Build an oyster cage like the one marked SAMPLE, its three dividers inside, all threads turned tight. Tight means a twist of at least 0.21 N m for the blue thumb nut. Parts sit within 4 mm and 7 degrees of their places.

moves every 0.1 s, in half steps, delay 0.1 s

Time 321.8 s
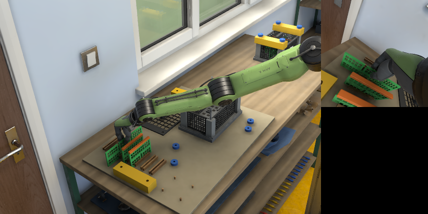C533 R450743555493600505421492561000t515540625i525554626m506555625r490540564e546687550

Rt501516494m499493496r500500497
Rr500500497
Rr500500497
hold
Ri497490496m500494497r500501497
R500494500
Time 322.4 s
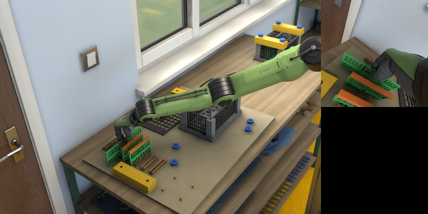C533 R450743555493600505421492561000t515539625i525554626m506555625r490541559e546687550

R500482498e500484500
R500464500t502516494r500501498e500466500
R502450500e500456502
R504442501e500454502
R502442500e500452502
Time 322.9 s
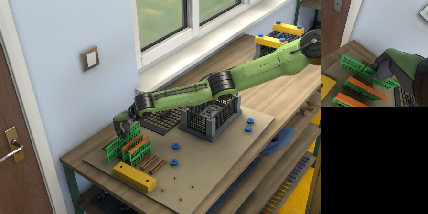C533 R450734555493600505421492561000t515539625i524554626m506555625r490542556e546678550

R502448500e500452500
R502452500e500454500
R502456500e500454500
R502452500e500454500
R502452499e500454500
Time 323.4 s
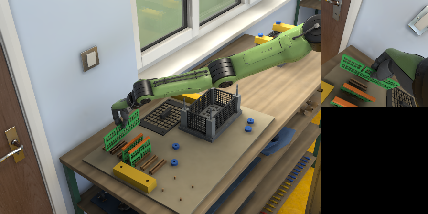C533 R450721555494600505421492561000t515539625i524554626m506555625r490542556e546666550

R502458500e500454498
R502472500e500462498
hold
hold
Rt503516494i497489495r500501500
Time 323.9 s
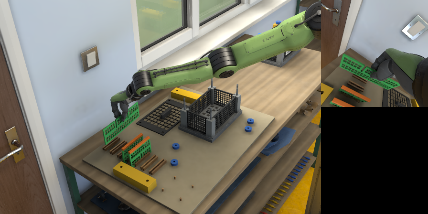C533 R450715555494600505421492561000t515539625i524554626m506555625r490542556e546658550

hold
hold
hold
B495500500
B486500500
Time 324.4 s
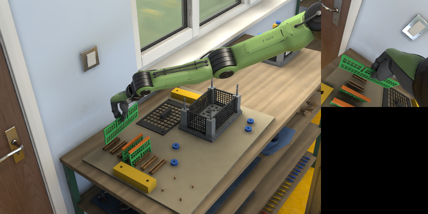C533 R450715555494600505421492561000t515539625i524553625m506555625r490543556e547658550

B475500500
B465500500
B455500499
B447500499
B441500499
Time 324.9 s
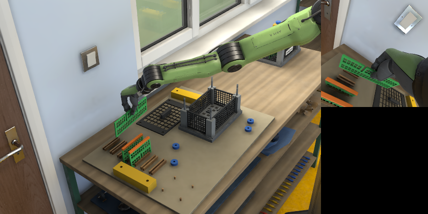C533 R463715571494600505421492561000t515539625i524553625m506555625r490543556e559658566

B436500500
Rt504516494i497490496 B432500500
B430500499
B428500499
B429500499
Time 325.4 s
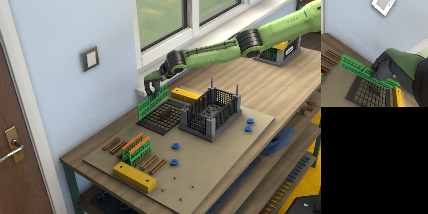C533 R485715599494600505421492561000t515539625i523553626m506555625r490543556e581658593

B433500499
B437500499
B443500500
B450500500
B459500500
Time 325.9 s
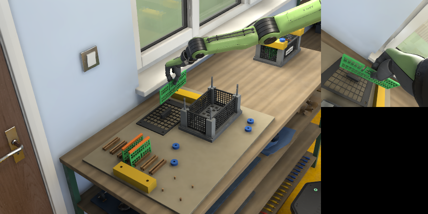C533 R505715624493600505422492561000t515539625i523553626m506555625r490543556e601658618

B468500499
B478500500
B489500500
hold
hold
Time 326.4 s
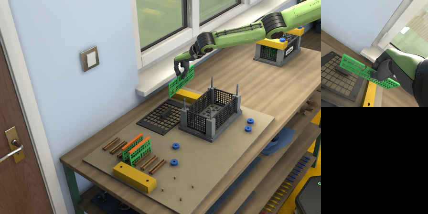C533 R512715632493600505422492562000t515539625i523553626m506555625r490543556e607658626

B500500500
R502488500e500488500
R503470503e500472500
R501458502e500460500
R500462498e500464500
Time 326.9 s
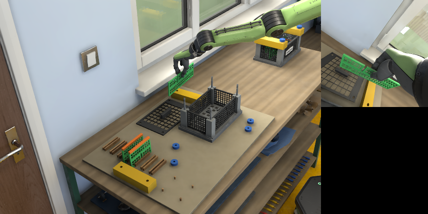C533 R511710632493600505422492562000t515539625i523553626m506555625r490543556e607653626

R500476498e500476500
hold
hold
hold
hold
